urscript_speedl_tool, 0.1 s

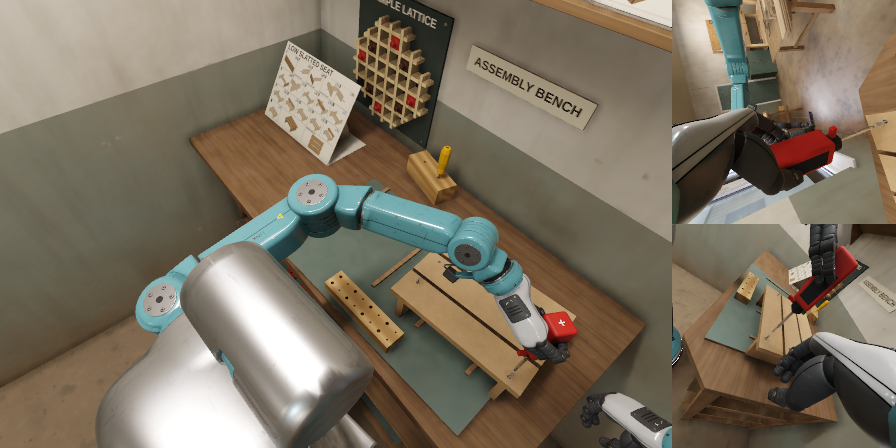R 458 757 162, 0 100 0, -28 0 96, 17, tips 15 30 124, 24 63 125, 7 63 125. L 366 635 286, 78 62 7, -6 -4 100, 36, tips 15 -21 124, 24 -72 126, 6 -71 125. Base. Camera 959, 0 77 64, 100 0 0

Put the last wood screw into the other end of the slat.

speedl(in_tool([0.000, 0.000, 0.000, 0.00, 0.00, 0.00]), a=5) # right
rq_move(207) # right
set_thumb([0.000, 0.000, 0.000]) # right
set_index([0.000, 0.000, 0.000]) # right
set_middle([0.000, 0.000, 0.000]) # right
speedl(in_tool([0.023, -0.009, 0.019, 0.00, 0.00, 0.00]), a=5) # left
rq_move(201) # left
set_thumb([0.000, 0.000, 0.000]) # left
set_index([0.000, 0.000, 0.000]) # left
set_middle([0.000, 0.000, 0.000]) # left
set_base([0.000, 0.000, 0.00])
